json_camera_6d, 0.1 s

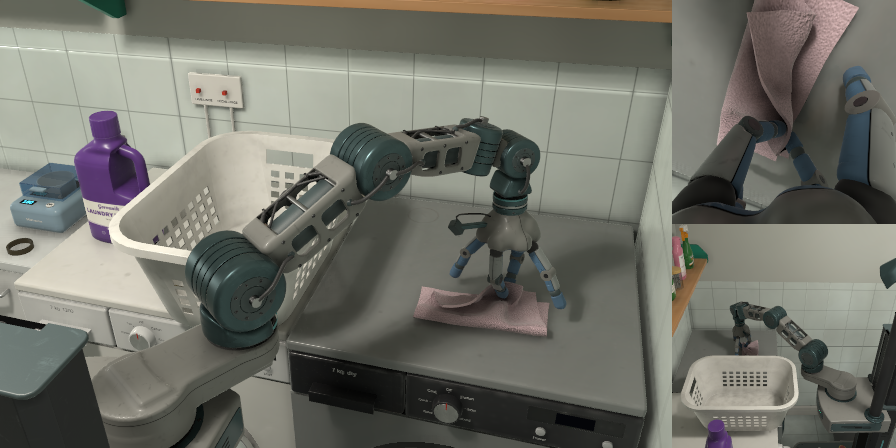R 313 116 1302, 6 90 43, 61 -37 70, 0, tips 0 -9 157, 103 0 153, 0 10 158, -103 0 153. Camera 811, -3 -86 -51
{"arm": {"position": [0.313, 0.116, 1.302], "rotation": [-0.792, -0.222, 0.568, 0.607, -0.372, 0.702], "gripper": 0.000, "thumb": [0.000, -0.009, 0.157], "index": [0.103, 0.000, 0.153], "middle": [0.000, 0.010, 0.158], "ring": [-0.103, 0.000, 0.153]}}

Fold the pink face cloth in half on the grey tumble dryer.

{"arm": {"position": [0.315, 0.115, 1.304], "rotation": [-0.792, -0.222, 0.569, 0.608, -0.372, 0.701], "gripper": 0.033, "thumb": [0.000, -0.027, 0.157], "index": [0.123, 0.000, 0.140], "middle": [0.000, 0.029, 0.157], "ring": [-0.123, 0.000, 0.139]}}
